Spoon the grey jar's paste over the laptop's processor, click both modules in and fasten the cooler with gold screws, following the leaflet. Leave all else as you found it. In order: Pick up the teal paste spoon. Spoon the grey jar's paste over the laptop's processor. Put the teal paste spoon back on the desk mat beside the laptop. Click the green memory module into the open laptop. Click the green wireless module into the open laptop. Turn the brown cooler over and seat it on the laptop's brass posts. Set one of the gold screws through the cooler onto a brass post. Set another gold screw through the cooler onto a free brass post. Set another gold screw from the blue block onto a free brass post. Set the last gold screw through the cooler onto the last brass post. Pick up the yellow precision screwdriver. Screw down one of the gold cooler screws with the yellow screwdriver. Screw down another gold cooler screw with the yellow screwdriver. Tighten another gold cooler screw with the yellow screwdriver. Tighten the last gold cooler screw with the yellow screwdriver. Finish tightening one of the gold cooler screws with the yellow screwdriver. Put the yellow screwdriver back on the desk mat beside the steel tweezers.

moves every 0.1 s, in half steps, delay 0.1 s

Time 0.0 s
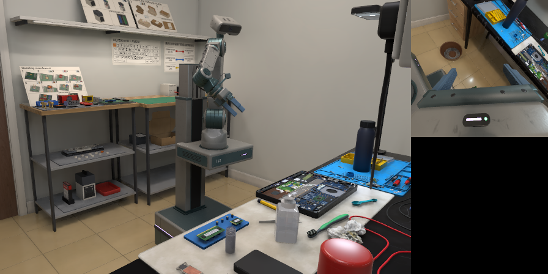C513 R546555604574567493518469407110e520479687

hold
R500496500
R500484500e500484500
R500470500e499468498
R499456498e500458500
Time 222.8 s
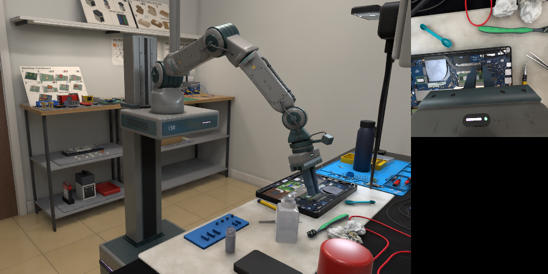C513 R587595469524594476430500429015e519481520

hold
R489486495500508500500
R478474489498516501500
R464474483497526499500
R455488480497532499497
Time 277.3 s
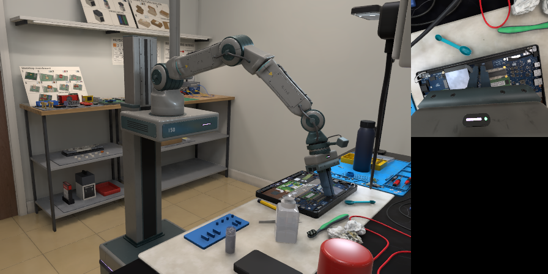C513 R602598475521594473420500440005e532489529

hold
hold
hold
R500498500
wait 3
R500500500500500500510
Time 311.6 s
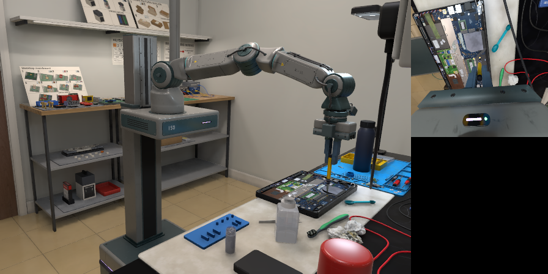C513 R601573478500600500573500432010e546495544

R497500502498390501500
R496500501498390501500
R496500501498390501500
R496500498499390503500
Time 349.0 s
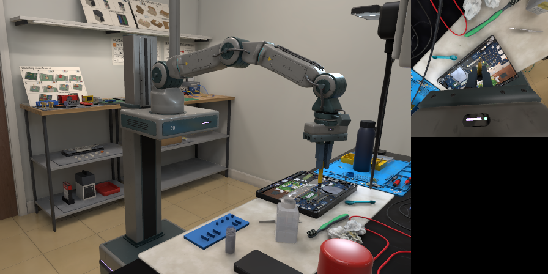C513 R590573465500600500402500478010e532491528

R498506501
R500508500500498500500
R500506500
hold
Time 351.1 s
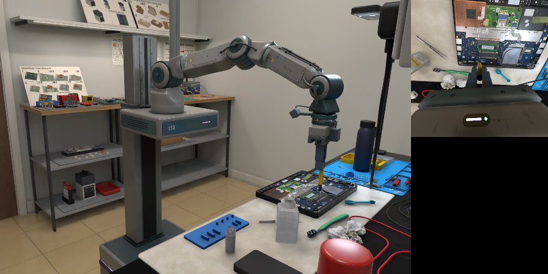C513 R589574467501600499566500575010e539491536

R502506503503612501500
R502506503503610501500
R504506502503610501500e511520512
R504506502503612501500
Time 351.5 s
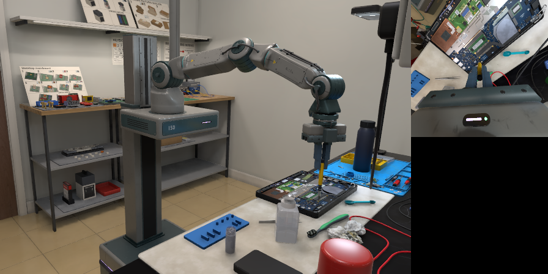C513 R590574467500600499600500504010e541493538

R504506502503612501500
R500506500503612498500
R502506499503610498500
R502506496504610499500
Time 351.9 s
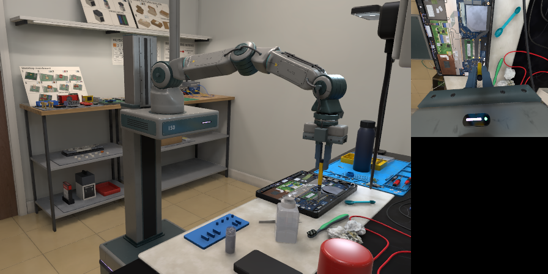C513 R590574467500600499572499430010e543495539

R503506498503612501500
R502506499502612499500
R499506498502604499500e506514508
R500502500502566499500
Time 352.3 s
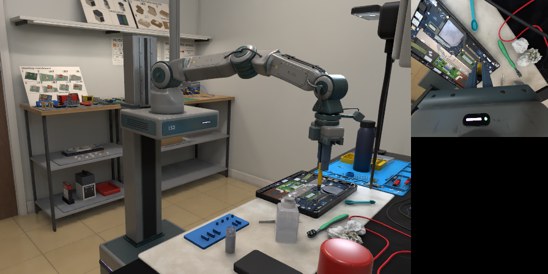C513 R591574466500600500510500400010e543498538

R500500500502526499500
R498496501
R499494503500494500500
R502494503498456501500
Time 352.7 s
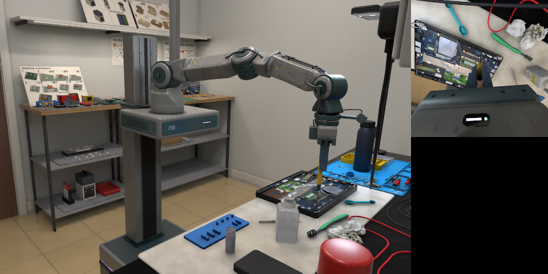C513 R591574466500600500471500404010e544499539

R502496503498414501500
R498498504498394501500
R498498504498392501500
R498500504499390503500
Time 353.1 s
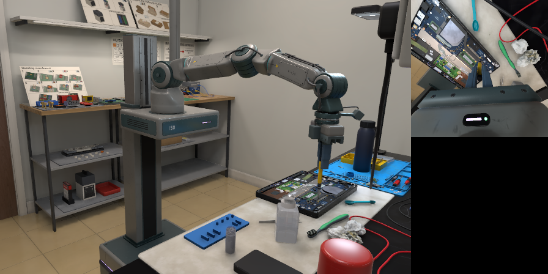C513 R591573467500600499512499401010e543497539

R498500501499390503500
R496500501500390500500
R496498501500390500500e496490501
R495498503498390501500
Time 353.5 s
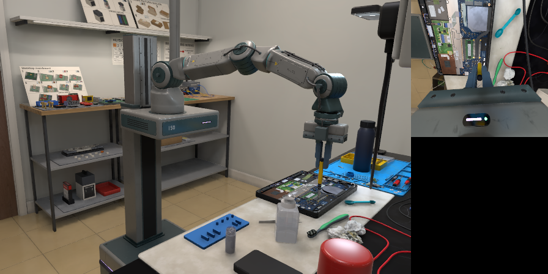C513 R590573467500600500579500439010e542494538

R496500501498390501500
R496498501498390501500
R493500497498390501500
R496500498498390501500
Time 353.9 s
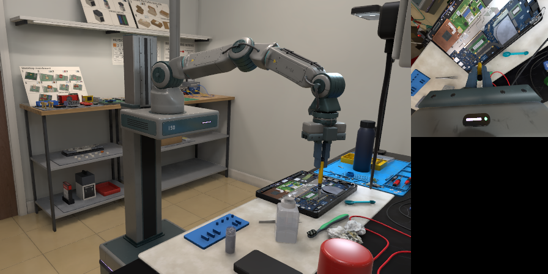C513 R589573467500600500597500525010e541492538

R498500497498390501500
R498498497498390501500
R497500495498390501500
R499500496498390501500e494502492
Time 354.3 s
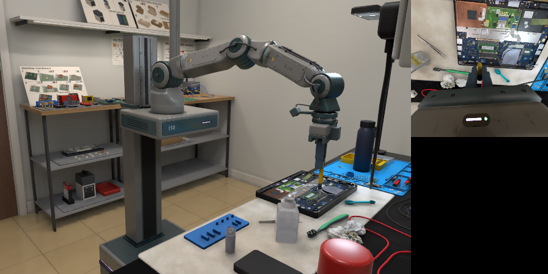C513 R589573467500600500549500587010e538490535

R499500496498390501500
R503500498498390501500
R502498496498390501500
R501500494498390501500
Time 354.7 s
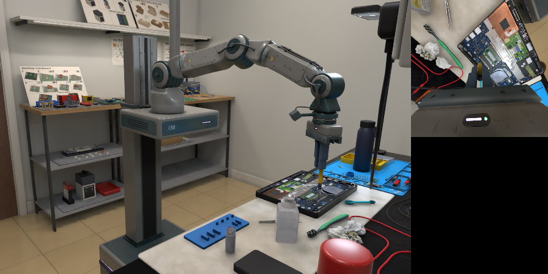C513 R589573466500600500471500596010e537490533

R503500498498390501500
R503500498498392501500
R504498499498392501500
R504500499498390501500
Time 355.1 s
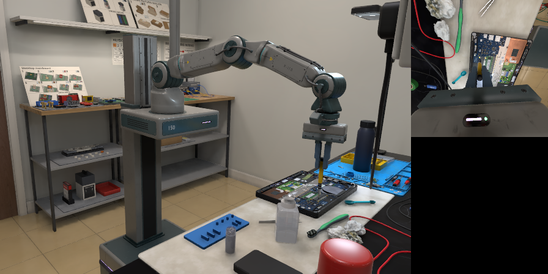C513 R589573465500600500411500546010e534491530

R506500501498396501500
R503500501500434500500
hold
hold
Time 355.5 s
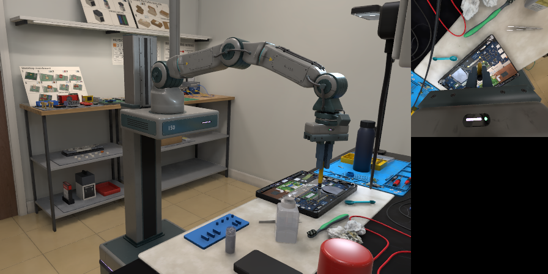C513 R590573465499600500402499479010e533492528

R499500498500500500500
hold
hold
R500502500
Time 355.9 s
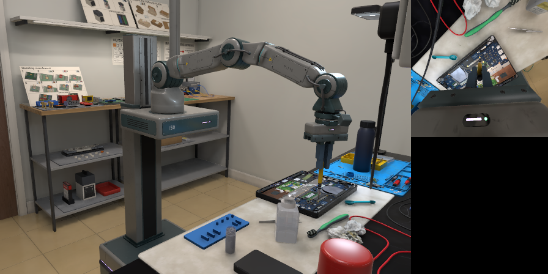C513 R590573465500600500402500478010e533492528

R500504500
R500506500
R500506500
hold
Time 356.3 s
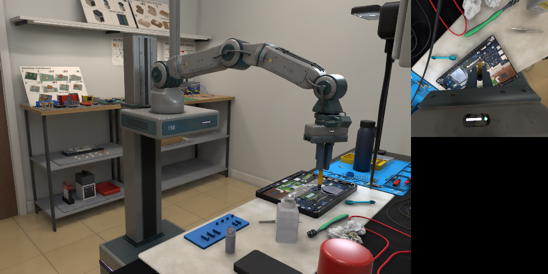C513 R590574465500600500402500478010e533492528

hold
hold
R498504501500544500500e507498510
R494504499502588499500
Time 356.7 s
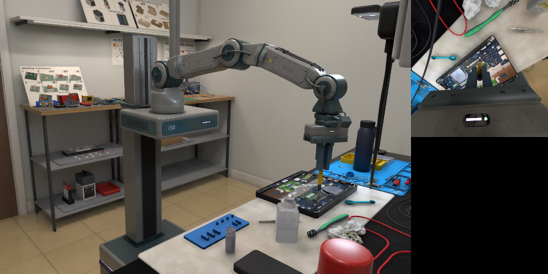C513 R590574465500600500402500481010e533492528

R496504501502608499500
R496504501502612499500
R496504505500612500500
R496504505500612500500
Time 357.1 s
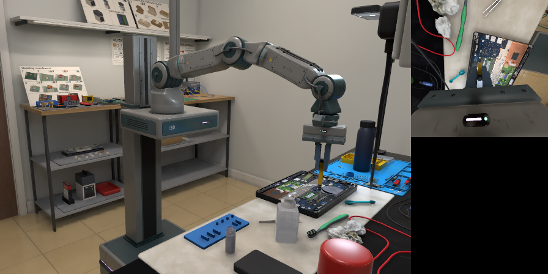C513 R589574465500600500417500555010e534491530

R495504503502610499500
R498504501504610499500e513508515
R499504503503612501500
R502504506501612502500
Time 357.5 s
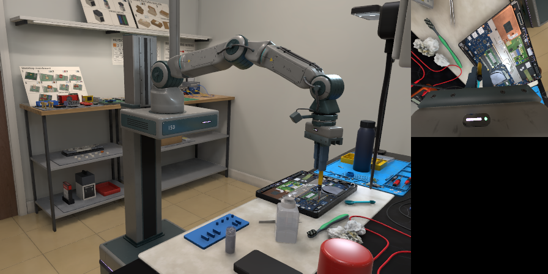C513 R589574466500600500482500598010e536490532

R499504506502612499500
R501504504502612499500
R501504504502610499500
R501504504502610499500
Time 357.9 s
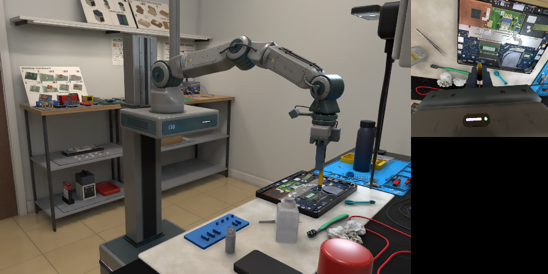C513 R589574467500600500559500581010e539491535

R502504503502612499500
R502504503502612499500
R506504501503612501500e511522512
R504504499503612501500
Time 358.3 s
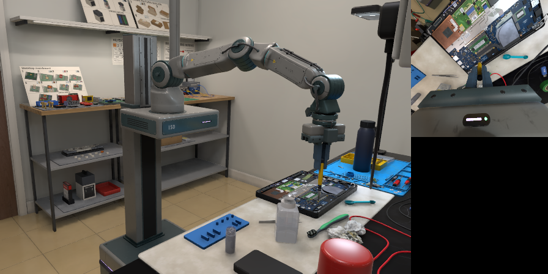C513 R589574467500600500599500514010e541492537

R503504501502610499500
R502504499502610499500
R502504499502610499500
R503504498502610499500
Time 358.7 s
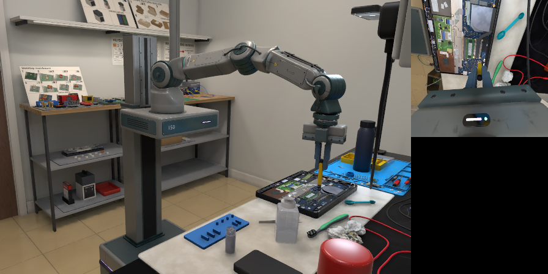C513 R590574467500600500584500446010e542495539

R503504498500610500500
R502504496503612501500
R499504496502612499500
R499504496502604499500e503516501
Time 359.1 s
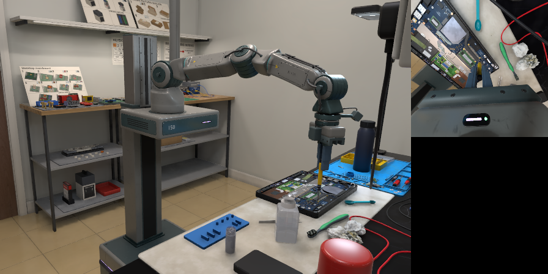C513 R591574466500600500509500400010e543498539

R499500498500566500500
R500498500
R497494499500504500500
R498492501500492500500
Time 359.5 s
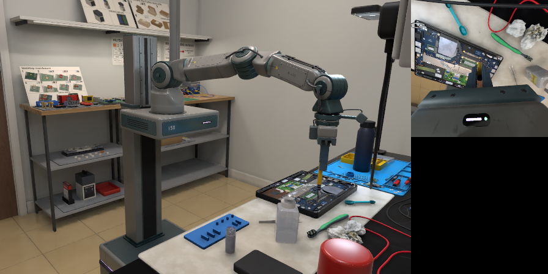C513 R591574466500600499471499404010e544499539

R498494501500456500500
R501496504498414501500
R501498504498394501500
R501500504499392503500e498498497
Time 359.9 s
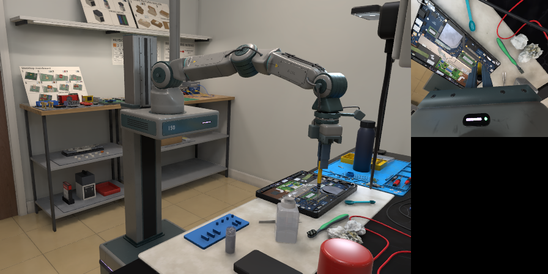C513 R591573466500600499512499401010e543497539

R499500503499392503500
R495500503498390501500
R494498502500390500500
R496498501498390501500
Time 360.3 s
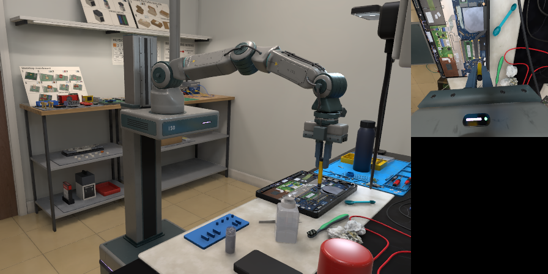C513 R590573467500600499579500439010e543495539

R496500501498390501500e498490497
R496500501498390501500
R496500501498390501500
R493500497498390501500
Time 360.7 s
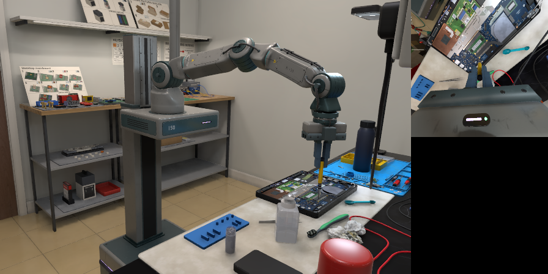C513 R589573467500600499599500515010e541492538

R495498496498390501500
R498498497498390501500
R498500497498390501500
R498500497498390501500e495500489
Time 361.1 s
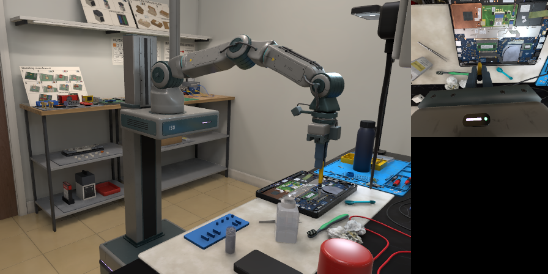C513 R589573467500600500558500582010e539490536

R499498496498390501500
R499500496498390501500
R501500494498390501500
R502498496498390501500
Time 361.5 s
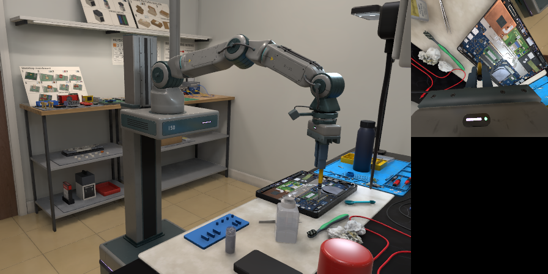C513 R588573466500600500481500598010e537490533

R502500496498390501500
R503500498498390501500
R503500498498390501500
R506500501498390501500
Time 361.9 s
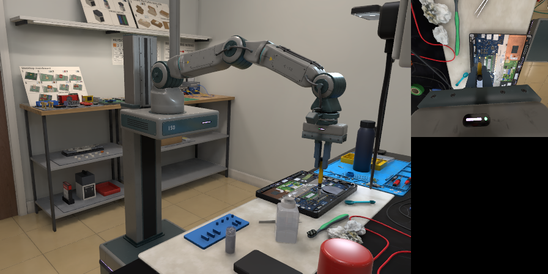C513 R589573465500600500416500554010e535491530

R503498501497390499500e498500494
R503498501497398499500
R503498501500436500500
R502498499500476500500
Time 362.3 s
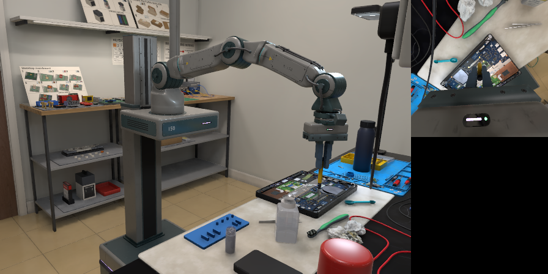C513 R590573465500600499402500482010e533491529

R500502500
hold
R501500502500500500500
R500502500
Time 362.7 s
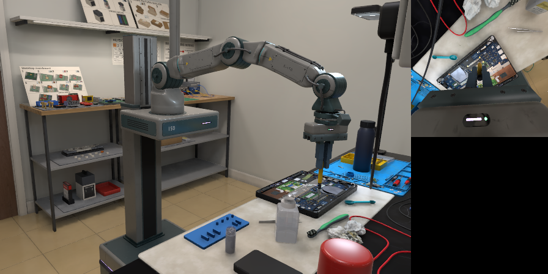C513 R590573465500600500402500478010e533491529

R498508501
R498510501
R500508500
hold
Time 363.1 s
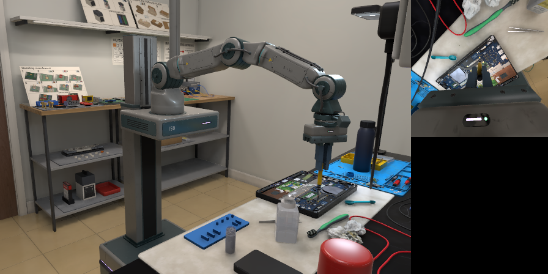C513 R590574465500600500402500478010e533491529

hold
hold
R500504500500544500500
R497504499502588499500
R497504499502608499500
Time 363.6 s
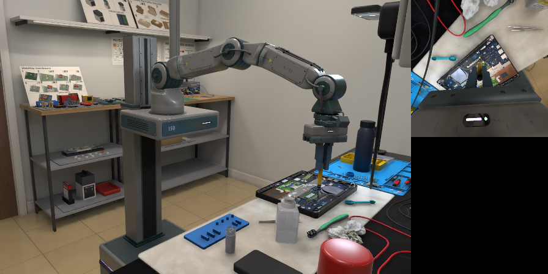C513 R590574465500600500401500489010e533492529

R496504501502612499500
R496504501502612499500
R497504502502612499500
R495504503502612499500
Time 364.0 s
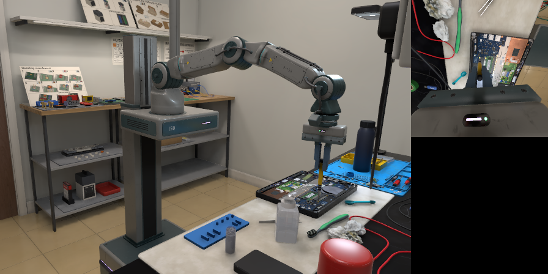C513 R589574465500600500417500555010e535491531

R498504504501612502500e515502519
R498504504503612501500
R498504504503612501500
R499504506502612499500
